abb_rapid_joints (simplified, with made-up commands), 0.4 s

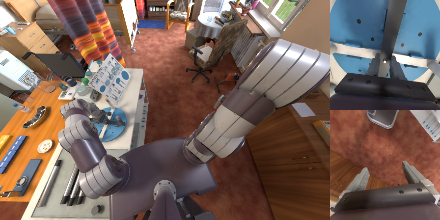R joints 58 -5 20 122 0 43 0, 204 -418 395, -1 0 -100, 85 53 -1, 94. L joints 21 73 21 54 0 32 46, 516 363 62, 1 1 -100, -92 40 -1, 30. Torso joints 867. Base. Camera 7 -18 926, 48 -14 -87, -27 -96 0
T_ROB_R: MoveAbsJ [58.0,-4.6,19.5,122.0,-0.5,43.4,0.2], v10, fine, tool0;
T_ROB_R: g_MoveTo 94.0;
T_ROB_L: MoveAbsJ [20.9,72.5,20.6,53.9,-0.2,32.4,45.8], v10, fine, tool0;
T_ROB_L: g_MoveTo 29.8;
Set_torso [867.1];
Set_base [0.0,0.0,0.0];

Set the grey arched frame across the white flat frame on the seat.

T_ROB_R: MoveAbsJ [58.1,-4.6,19.5,122.0,-0.5,43.4,0.1], v10, fine, tool0;
T_ROB_L: MoveAbsJ [20.9,75.1,20.1,52.1,-0.1,32.3,45.8], v40, fine, tool0;
T_ROB_L: g_MoveTo 0.0;
